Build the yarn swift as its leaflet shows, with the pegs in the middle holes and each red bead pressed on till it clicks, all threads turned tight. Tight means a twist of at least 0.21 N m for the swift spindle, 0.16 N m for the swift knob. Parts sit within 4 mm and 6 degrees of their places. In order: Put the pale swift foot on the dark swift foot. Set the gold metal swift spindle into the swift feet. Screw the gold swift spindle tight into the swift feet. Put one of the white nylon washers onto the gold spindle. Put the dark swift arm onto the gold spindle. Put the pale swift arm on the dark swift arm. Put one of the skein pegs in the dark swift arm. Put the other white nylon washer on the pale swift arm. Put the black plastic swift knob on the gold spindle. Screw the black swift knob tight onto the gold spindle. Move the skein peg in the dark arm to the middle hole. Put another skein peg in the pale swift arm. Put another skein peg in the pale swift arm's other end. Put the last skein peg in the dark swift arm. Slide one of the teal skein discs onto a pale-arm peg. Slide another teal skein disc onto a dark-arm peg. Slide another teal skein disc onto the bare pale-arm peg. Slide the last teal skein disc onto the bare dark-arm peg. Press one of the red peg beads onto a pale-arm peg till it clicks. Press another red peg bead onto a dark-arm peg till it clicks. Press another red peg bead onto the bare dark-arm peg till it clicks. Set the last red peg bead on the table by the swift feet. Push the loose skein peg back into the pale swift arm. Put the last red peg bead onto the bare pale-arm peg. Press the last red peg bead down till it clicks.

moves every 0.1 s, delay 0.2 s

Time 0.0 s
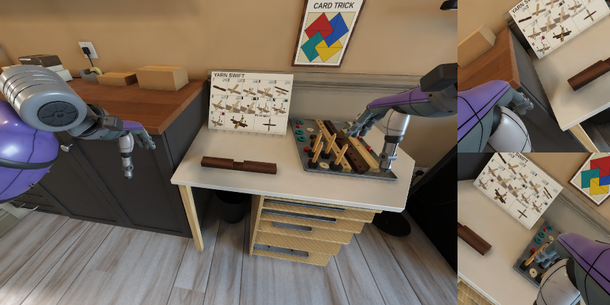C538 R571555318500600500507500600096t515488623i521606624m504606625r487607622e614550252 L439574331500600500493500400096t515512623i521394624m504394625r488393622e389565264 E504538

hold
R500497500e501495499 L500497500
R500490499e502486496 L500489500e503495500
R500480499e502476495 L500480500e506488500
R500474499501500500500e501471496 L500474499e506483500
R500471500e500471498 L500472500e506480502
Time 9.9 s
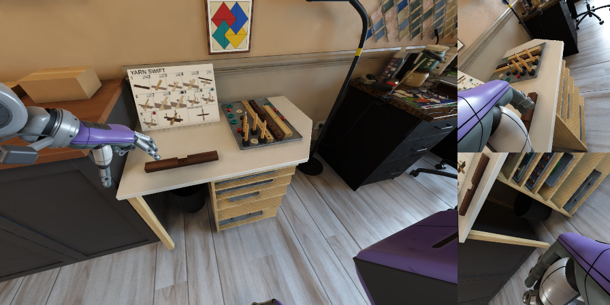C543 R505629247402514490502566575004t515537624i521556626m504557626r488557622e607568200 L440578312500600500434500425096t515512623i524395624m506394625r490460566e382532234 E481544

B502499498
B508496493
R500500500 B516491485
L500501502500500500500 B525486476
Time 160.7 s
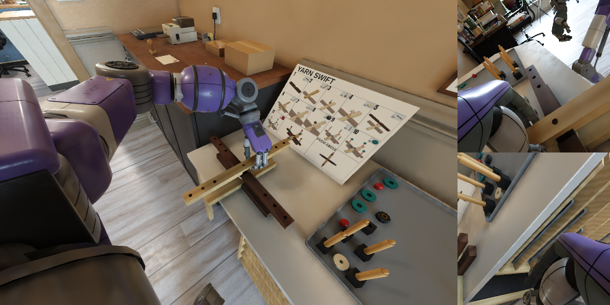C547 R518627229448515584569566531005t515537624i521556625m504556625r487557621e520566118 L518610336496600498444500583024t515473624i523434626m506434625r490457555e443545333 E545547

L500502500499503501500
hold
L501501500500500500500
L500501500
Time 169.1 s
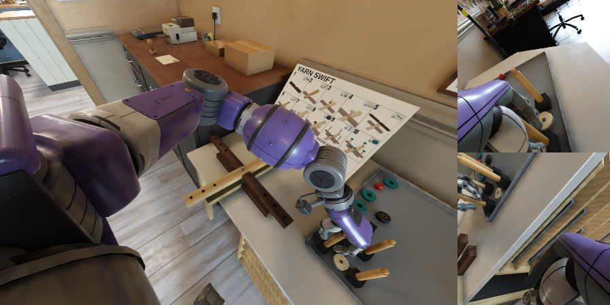C547 R518627229448515584569566531005t515537624i521556625m504556625r487557621e520566118 L563616277500600500423500564017t515469624i524437625m506437625r490460566e484549330 E545547

Lt500495500i500504500m500506500
Lt500495500i500505500m500506500
Lt500499500i500501500m500501500
Lt500494498i499502499m500502498r500500499
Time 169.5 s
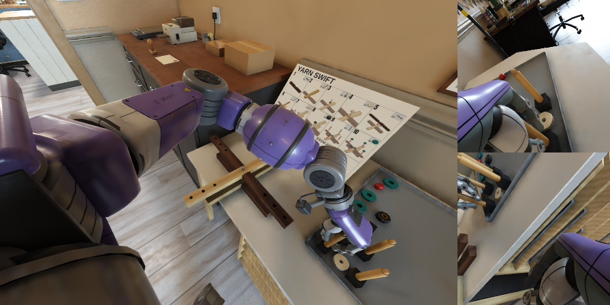C547 R518627229448515584569566531005t515537624i521556625m504556625r487557621e520566118 L563616277500600500423500564008t515465625i524441626m506443626r490460566e484549330 E545547

Lt501491497r500500497
Li499503499m500503498
Lt501491497i499505498m500505498r500500497
Lt500492498r500500497
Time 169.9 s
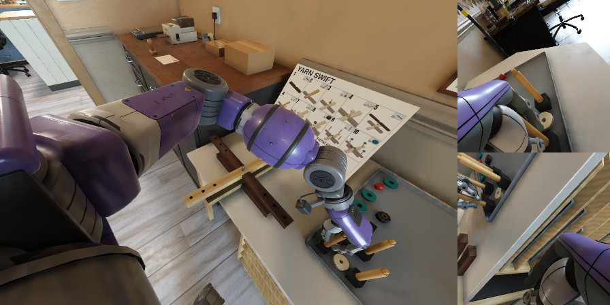C547 R518627229448515584569566531005t515537624i521556625m504556625r487557621e520566118 L563616277500600500423500564007t515464625i523441626m506443626r490460564e484549330 E545547

hold
L500499500r500500497
L500493500
L499485501
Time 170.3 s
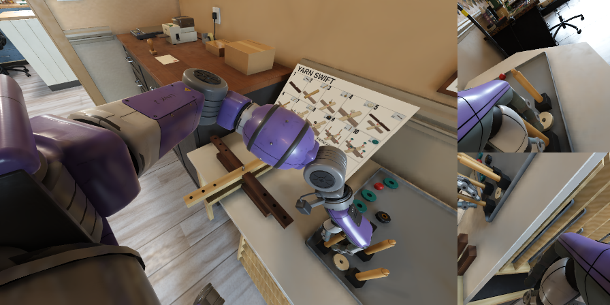C547 R518627229448515584569566531005t515537624i521556625m504556625r487557621e520566118 L563616277500600500423500564006t515464625i523441625m507444625r490460561e484549330 E545547

L496475504500499500500i500505499r500499498
L491468510500498500500
L483469520499496500500
L475476529499495501500r500499499e463483510
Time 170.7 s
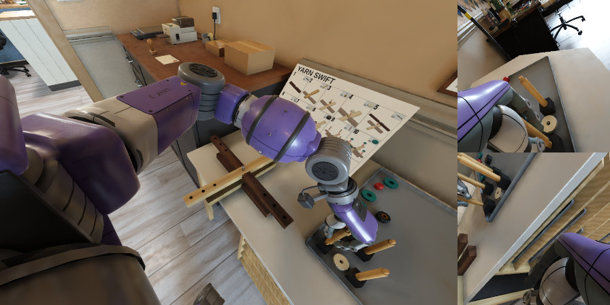C547 R518627229448515584569566531005t515537624i521556625m504556625r487557621e520566118 L561609278500600500423500564006t515464625i524442625m507444625r490459558e482546331 E545547

L469482536499493501500e454485509
L466486539500492500500e449489506
L464488541500492500500
L464489541499493501500
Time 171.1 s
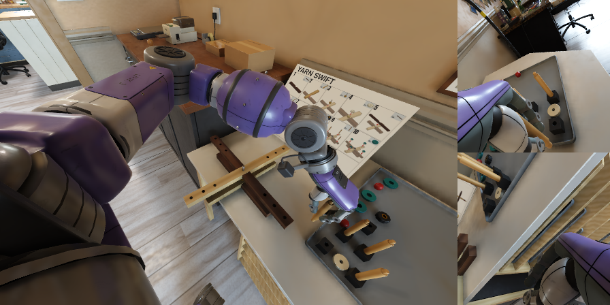C547 R518627229448515584569566531005t515537624i521556625m504556625r487557621e520566118 L551599291500600499418500557005t515464625i525442626m507445625r490458557e468539335 E545547

L464490542499492501500
L464492541500492501500
L464493541500492501500
L464494541499492501500t502491497m499503499e459494488
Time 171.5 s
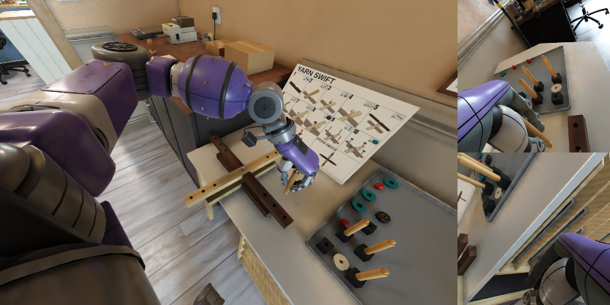C547 R518627229448515584569566531005t515537624i521556625m504556625r487557621e520566118 L536595308500600499412501547005t515464625i525442626m507445625r490458557e446537334 E545547

L464495543499492500500
L464496542500492500500
L463499542500492501500
L463501542500492501500t501494498m500502499
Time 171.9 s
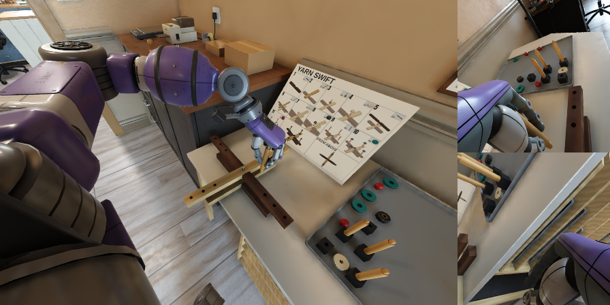C547 R518627229448515584569566531005t515537624i521556625m504556625r487557621e520566118 L521592325501600498407501537005t515463624i525441626m506445625r490458557e429536329 E545547

L465503542500492500500t501495498i498505498r500500501
L464505542499492500500r500500502
L467508537499492501500m500501500
L472510532500493501500
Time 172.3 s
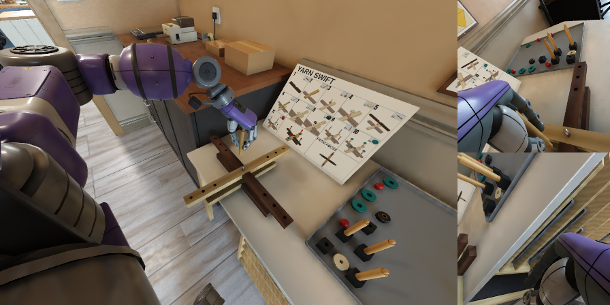C547 R518627229448515584569566531005t515537624i521556625m504556625r487557621e520566118 L506593342501600498403501526005t515464624i524442626m506445625r490458557e417536324 E545547

L482509521
L490507513500498500500
L495505506
hold
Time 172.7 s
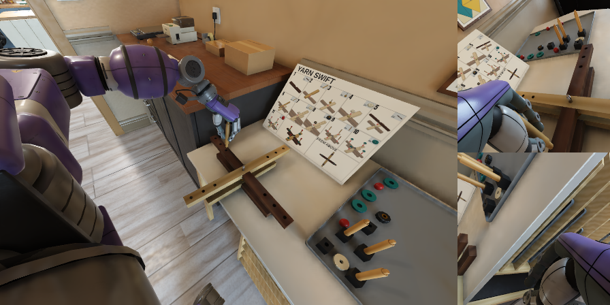C547 R518627229448515584569566531005t515537624i521556625m504556625r487557621e520566118 L496596353500600497402501518006t515464624i524441625m506445625r490458559e413536321 E545547

hold
L500500500
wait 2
L500503500501500499500
L500505500
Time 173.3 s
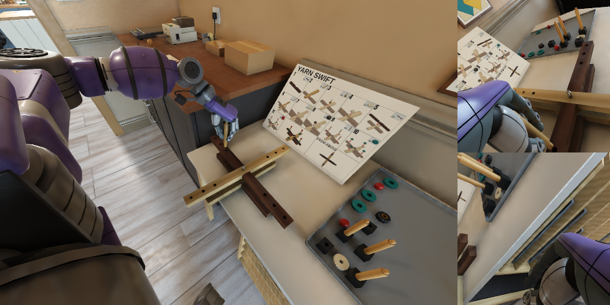C547 R518627229448515584569566531005t515537624i521556625m504556625r487557621e520566118 L495597354500600497402501518006t515464624i524441625m506445626r490458559e413536321 E545547

L500509500501500498500
L500511500501499498500
L500511500
L500508500501500499500
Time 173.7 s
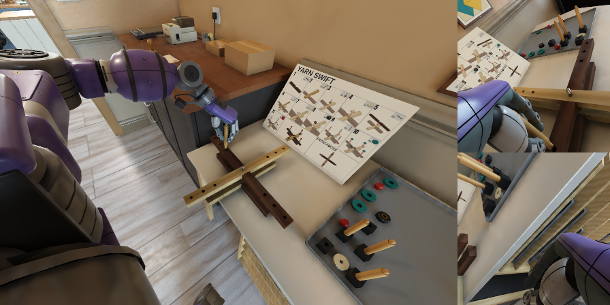C547 R518627229448515584569566531005t515537624i521556625m504556625r487557621e520566118 L495600355502600498402503518006t515464624i524441625m506445626r490458559e413536321 E545547

L500507500
L500506500
L500505500
L500503500
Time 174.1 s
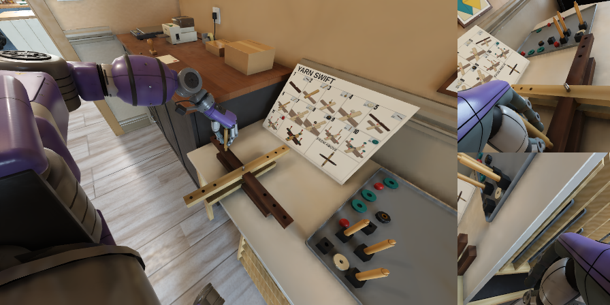C547 R518627229448515584569566531005t515537624i521556625m504556625r487557621e520566118 L495604355504600499402504517006t515464624i524441625m506445626r490458559e413537321 E545547

L500502500
Lt500494499
hold
hold
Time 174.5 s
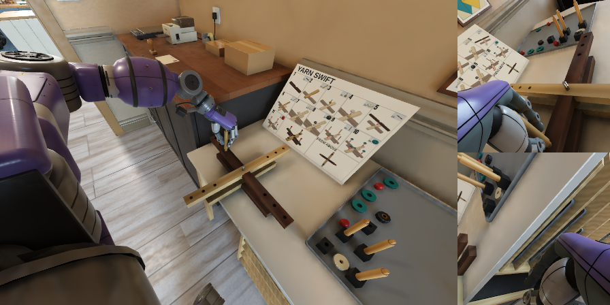C547 R518627229448515584569566531005t515537624i521556625m504556625r487557621e520566118 L495605355504600499402504517006t515464624i524441625m506445626r490458559e413537321 E545547

L500503500
L500505500
L500506500
L500505500
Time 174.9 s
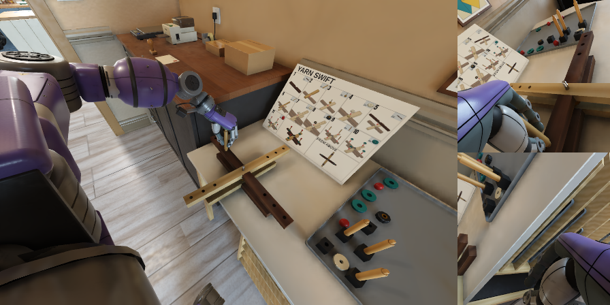C547 R518627229448515584569566531005t515537624i521556625m504556625r487557621e520566118 L495606355504600499402504517006t515464625i524441625m506445626r490458559e413537321 E545547

hold
hold
hold
Lt500497499i500503499
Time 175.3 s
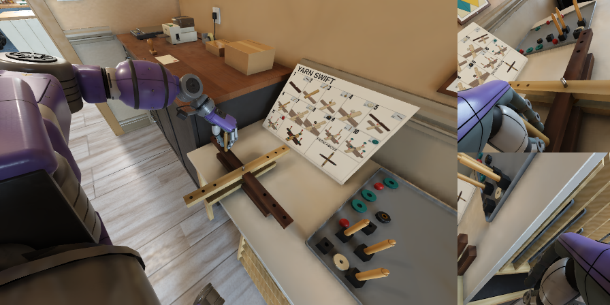C547 R518627229448515584569566531005t515537624i521556625m504556625r487557621e520566118 L495607355504600499402504517006t515464625i524441625m506445626r490458559e414538321 E545547

Lt501500500i500501500m500501500
Lt500501500i500499500m500499500
Lt500502500i500498500m500498500
Lt500502500i500497500m500497500
Lt500502500m500497500
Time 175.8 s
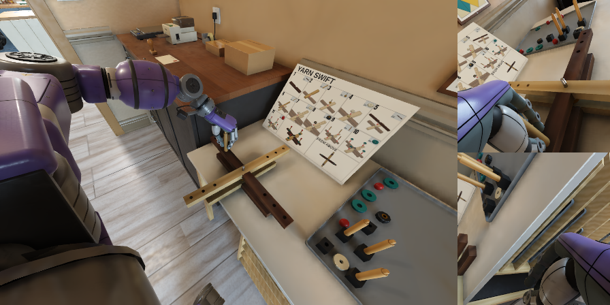C547 R518627229448515584569566531005t515537624i521556625m504556625r487557621e520566118 L495607355504600499402504517007t515465625i524441626m506445626r490458559e414538321 E545547

Lm500496500r500500501
Li500501500r500501504
L500499500t500504500i500498500m500494500r500501505
L500496500t500505500i500497500m500494500r500501505
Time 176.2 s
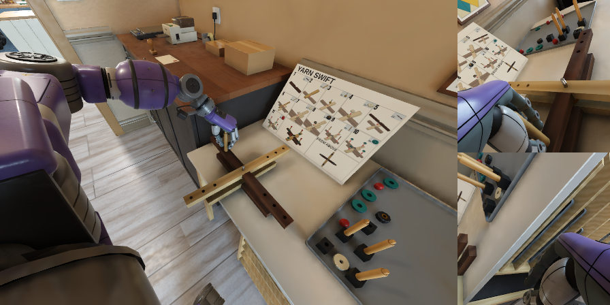C547 R518627229448515584569566531005t515537624i521556625m504556625r487557621e520566118 L495607355504600499402504517013t515467625i524438626m506441626r490458559e414538321 E545547

L500486500500500501500r500501503
L500473500
L501460501500500502500r500500501
L500454500501500502500r500500501
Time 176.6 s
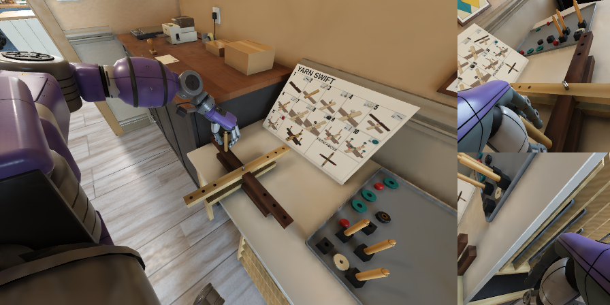C547 R518627229448515584569566531005t515537624i521556625m504556625r487557621e520566118 L495603354503600499402503517022t515472625i524435626m506435626r490460565e413537321 E545547

L501456500501500502500
L500467500
L500480500
L500491500
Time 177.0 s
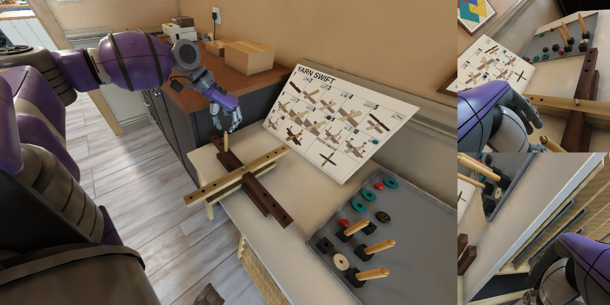C547 R518627229448515584569566531005t515537624i521556625m504556625r487557621e520566118 L495586355501600500401501517023t515472625i524435626m506434626r490460566e412535320 E545547

hold
hold
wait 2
L507500496500499501500t500504500i500495500m501496500
L515500492500498501500t500510500i500490500m501490500
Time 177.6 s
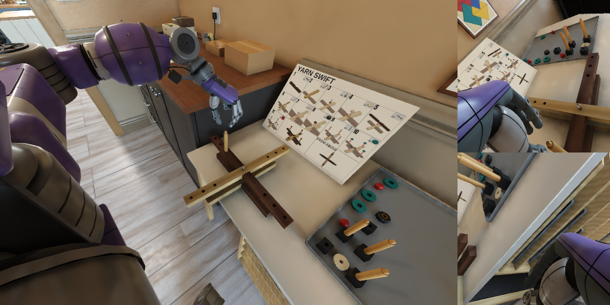C547 R518627229448515584569566531005t515537624i521556625m504556625r487557621e520566118 L495582355500600500401500517023t515472625i524435626m506434626r490460566e412534320 E545547

L528500485500496500500
L538501479500494500500
L545501474500492500500
L547501470500492500500
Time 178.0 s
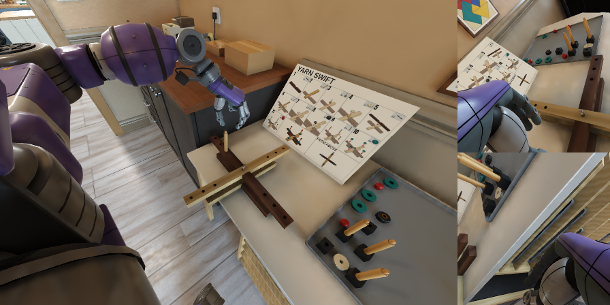C547 R518627229448515584569566531005t515537624i521556625m504556625r487557621e520566118 L501582351500600500401500514038t515480625i524427626m507426626r490460566e414535321 E545547

L547502467500492499500
L546504465500491499500e532499515
L545505463500491499500e533501514
L544505461500491500500e539503514
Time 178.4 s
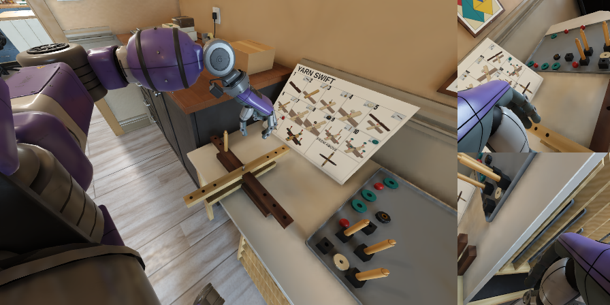C547 R518627229448515584569566531005t515537624i521556625m504556625r487557621e520566118 L520583340499600500400499503042t515482625i524425626m507424626r490460566e424536327 E545547

L541507459500491500500e541504513
L538508459500491500500
L537508456500491499500
L535509455500491499500
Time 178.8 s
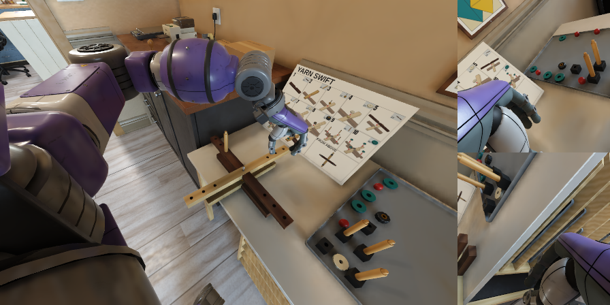C547 R518627229448515584569566531005t515537624i521556625m504556625r487557621e520566118 L538586324499600500400499491042t515482625i524425626m507424626r490460566e440537333 E545547

L533511453500491499500
L531511453500491500500e558508496
L529512451500491500500
L527512452500492500500
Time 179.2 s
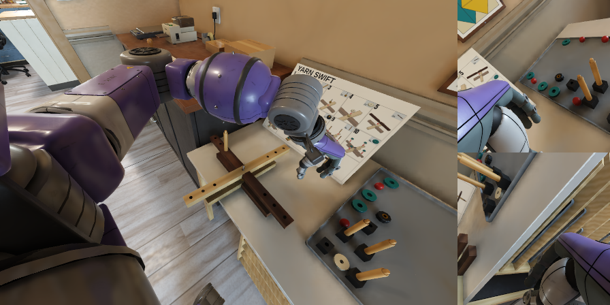C547 R518627229448515584569566531005t515537624i521556625m504556625r487557621e520566118 L552589306500600500402500478042t515482625i524425626m507424626r490460566e461540335 E545547

L524515450500492500500
L522518450500492500500e555516477
L518524455500493499500e546518475
L515530462500494499500e536521475
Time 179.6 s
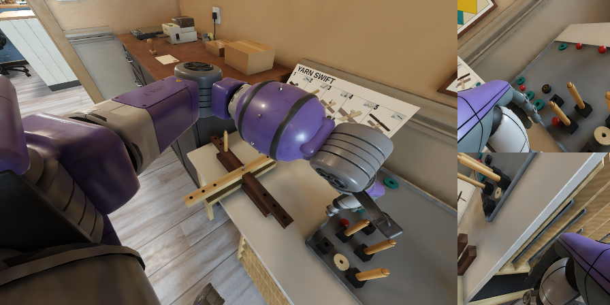C547 R518627229448515584569566531005t515537624i521556625m504556625r487557621e520566118 L564594286499600500406499467042t515482625i524425626m507424626r490460566e485546330 E545547

L510537472500496500500
L506540483500498500500
L502533493
L500522498
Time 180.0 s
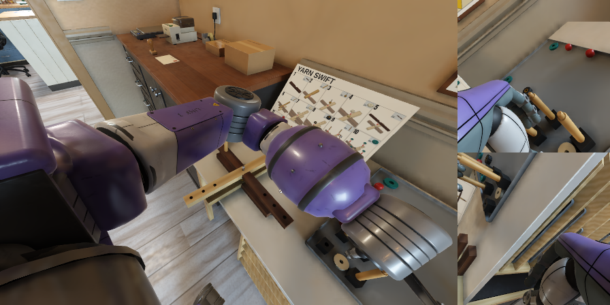C547 R518627229448515584569566531005t515537624i521556625m504556625r487557621e520566118 L570606270499600500409500458042t515482625i524425626m507424626r490460566e501554320 E545547

L499511501
L500505501
hold
hold
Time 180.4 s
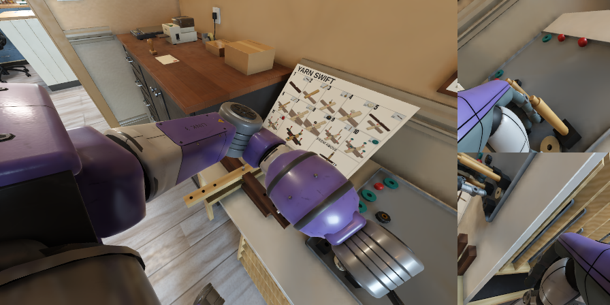C547 R518627229448515584569566531005t515537624i521556625m504556625r487557621e520566118 L570617268500600500409500458042t515482625i524425626m507424626r490460566e501561317 E545547

hold
L499504500
L499510501e500502499
L499518501e499506498
L500523500t500497500i500502500m500503500e498510496
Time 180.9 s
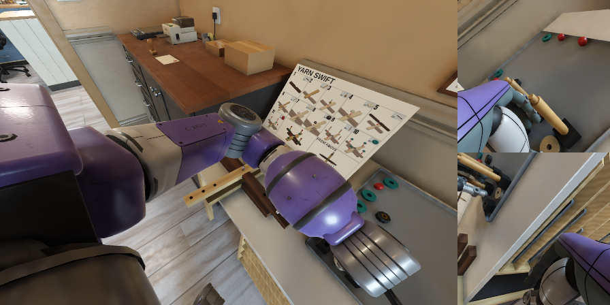C547 R518627229448515584569566531005t515537624i521556625m504556625r487557621e520566118 L571617268500600500409500458042t515482625i524425626m507424626r490460566e501561317 E545547

L499521499e498511496
L500514500
L500506500
hold
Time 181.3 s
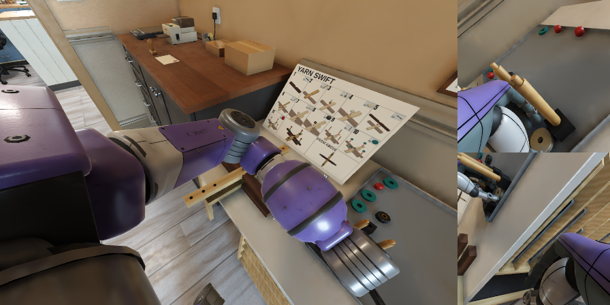C547 R518627229448515584569566531005t515537624i521556625m504556625r487557621e520566118 L570626268500600500409500458039t515480625i524427626m507426626r490460566e500564316 E545547

Lt500496500i500504500m500503500
Lt500490500i500510500m500509500
Lt501497499i499502499m500502499
Lt501492498i499503499m500503499r500500498
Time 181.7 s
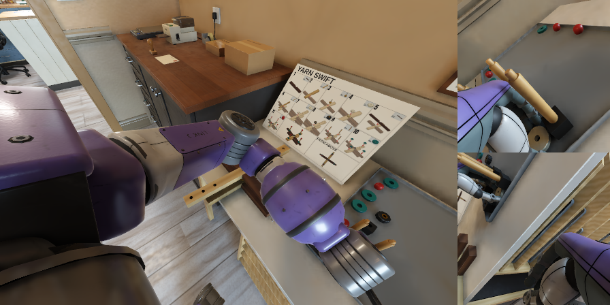C547 R518627229448515584569566531005t515537624i521556625m504556625r487557621e520566118 L570626268500600500409500458036t514480625i524429626m507428626r490460566e500565316 E545547

Lt501491498i499502499m500502499r500500497
hold
L500501501i500504500m499503500r500500498
Lr500499498
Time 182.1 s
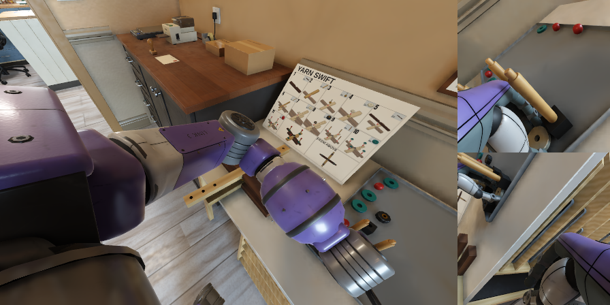C547 R518627229448515584569566531005t515537624i521556625m504556625r487557621e520566118 L570627268500600500409500458030t515477624i523432625m507432625r490460564e500565316 E545547

hold
hold
L500500501
L500499501
L500496501
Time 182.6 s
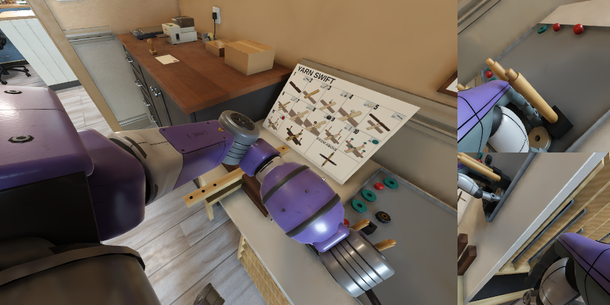C547 R518627229448515584569566531005t515537624i521556625m504556625r487557621e520566118 L570627268500600500409500458029t515476624i524433626m506433626r490459562e500565316 E545547

L500492500
L500488500
L500485500
L500481500
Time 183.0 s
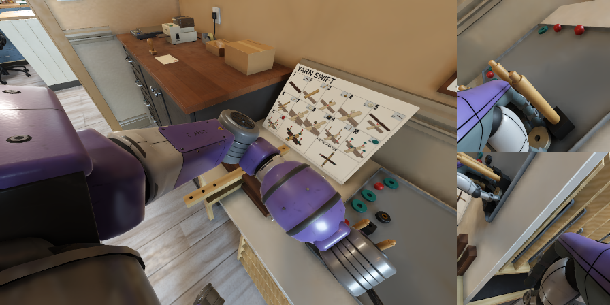C547 R518627229448515584569566531005t515537624i521556625m504556625r487557621e520566118 L570624268500600500409500458028t515476624i524432626m506433626r490459562e500564316 E545547

L500479500
L500482499e503488503
L500488500
L501494500
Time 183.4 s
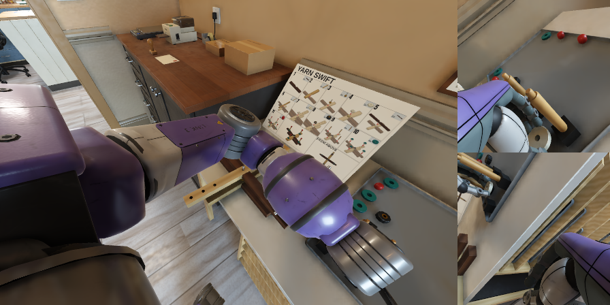C547 R518627229448515584569566531005t515537624i521556625m504556625r487557621e520566118 L570618268500600500409500458028t515476624i524432626m506433626r490459562e501561317 E545547

L500498500t500494499m501503499
hold
hold
L500493500
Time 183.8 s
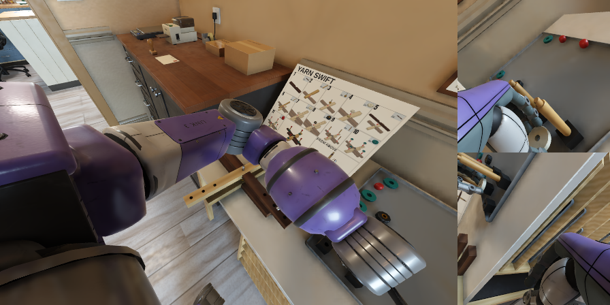C547 R518627229448515584569566531005t515537624i521556625m504556625r487557621e520566118 L570615268500600500409500458028t514476624i524432626m506433626r490459562e501559318 E545547

L499485501
L493476507500501500500
L486472515500503500500
L476474525500505500500e469480524
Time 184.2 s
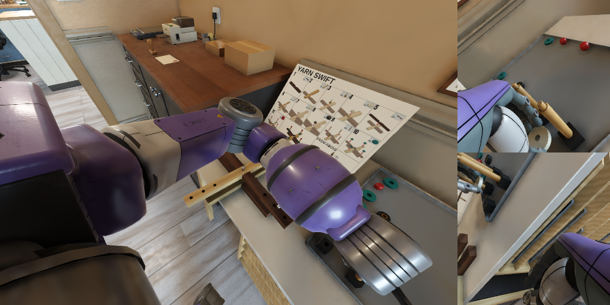C547 R518627229448515584569566531005t515537624i521556625m504556625r487557621e520566118 L570612268500600500409500458028t514476624i524433626m507433626r490459562e501558318 E545547

L469480533500506500500e455479528
L463486540500508501500e442481528
L461489541500508501500e435483524
L461492541500508501500e432486517
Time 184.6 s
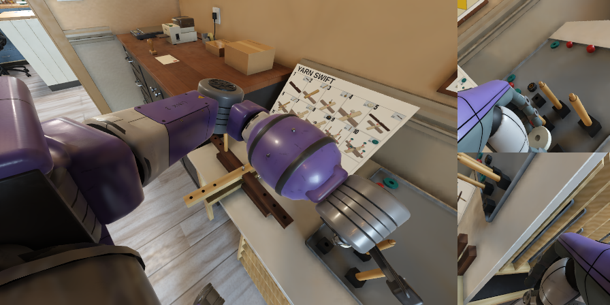C547 R518627229448515584569566531005t515537624i521556625m504556625r487557621e520566118 L561601277500600500407500464028t514476624i524433626m507433626r490459562e489550327 E545547

L460493542500508501500e429485510
L460495542500508500500e427484503
L461497541500508500500
L461499541500508501500
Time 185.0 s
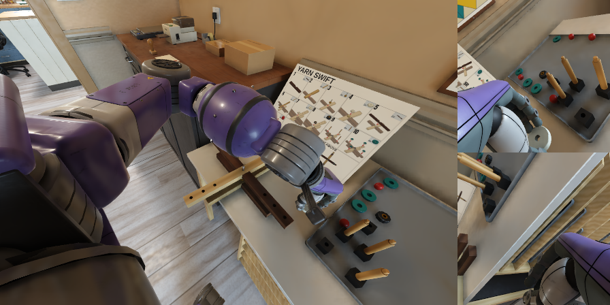C547 R518627229448515584569566531005t515537624i521556625m504556625r487557621e520566118 L545597295500600501403500475028t514476624i524433626m507433626r490459562e461544335 E545547

L460501543500508501500
L460502542500508500500
L461504541500508500500
L465507537500508500500
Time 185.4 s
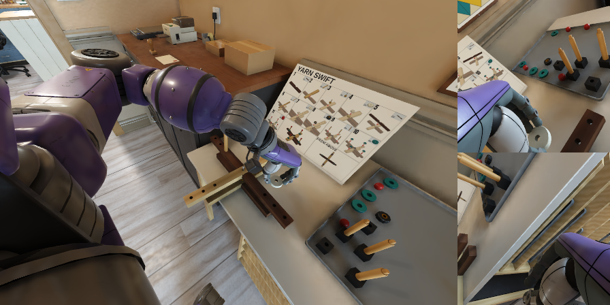C547 R518627229448515584569566531005t515537624i521556625m504556625r487557621e520566118 L528597312499600501401499486028t514476624i524433626m507433626r490459562e433539331 E545547

L469510533500507501500
L478510523500505501500t502494499i499504499
L487508514
L495505505501501500500
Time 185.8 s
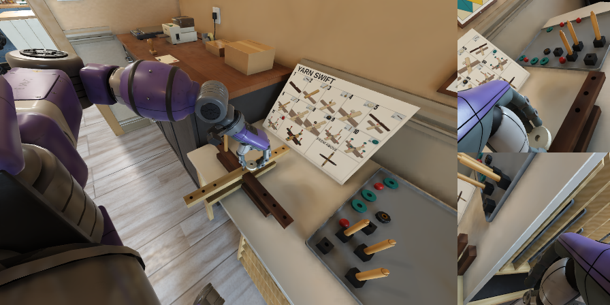C547 R518627229448515584569566531005t515537624i521556625m504556625r487557621e520566118 L514599327500600500400500497028t514476624i524433626m507433626r490459562e417537323 E545547

L498503502
hold
hold
hold
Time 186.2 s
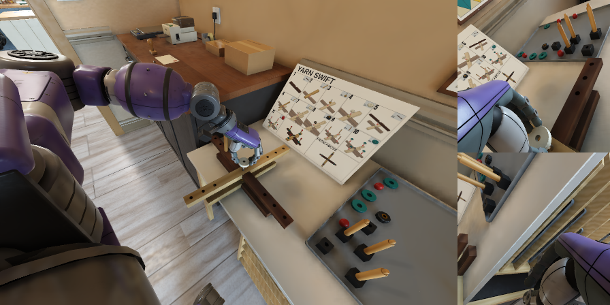C547 R518627229448515584569566531005t515537624i521556625m504556625r487557621e520566118 L510602331500600501400500499029t515476625i524433626m507433626r490459562e415537322 E545547

L501503500500501500500
L501506500
L500508500t500494499
L500509500
L500509500
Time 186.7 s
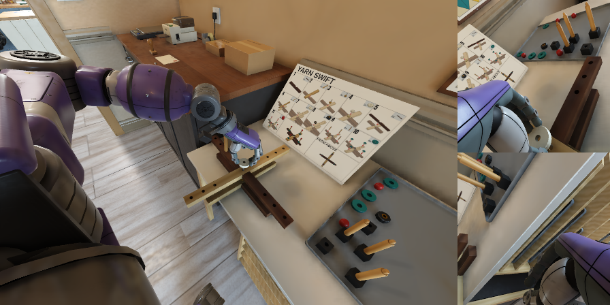C547 R518627229448515584569566531005t515537624i521556625m504556625r487557621e520566118 L511603331500600501400500500029t515476625i524433626m507433625r490459562e415537322 E545547

L500507500
L500504500
L500503500
hold
